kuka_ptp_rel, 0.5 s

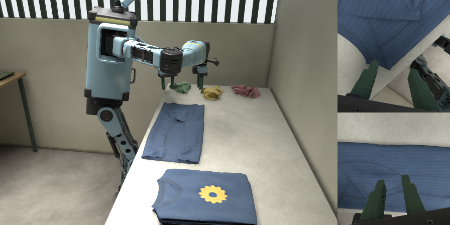R joints 90 49 -84 106 -96 90 -124, 444 -246 1015, 1 0 -100, 0 -100 0, 26. L joints 57 5 -70 110 51 -116 12, 296 -33 942, 2 2 -100, -97 -23 -2, 47. Torso joints 512. Base. Camera 61 -1717 1540, 13 90 -41, 99 -14 0

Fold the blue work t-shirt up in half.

L: PTP_REL {A1 0.39, A2 -3.17, A3 -0.98, A4 -2.61, A5 -0.42, A6 0.32, A7 0.00}
SET_base({forward 4.0, left 15.8, turn_left 1.04})
